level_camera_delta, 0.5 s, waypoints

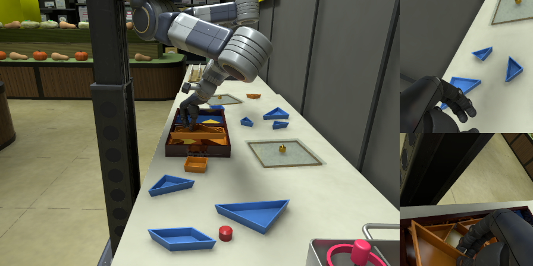R -34 362 986, 3 100 -2, -69 4 72, 0, tips 15 40 123, 23 52 125, 6 52 125, -10 43 56, -22 42 50. L 181 247 1431, -7 100 5, -81 -9 58, 14, tips 15 -32 125, 24 -61 126, 6 -62 125, -10 -40 66, -22 -39 60. Base. Camera 445, 0 36 93, 100 -1 0

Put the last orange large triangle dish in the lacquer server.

R500543501501501501501t505536479i495481490m499481488r500499500l500500500 L500500500500500500499t500500500i500499500m500500500r500500500l500500500
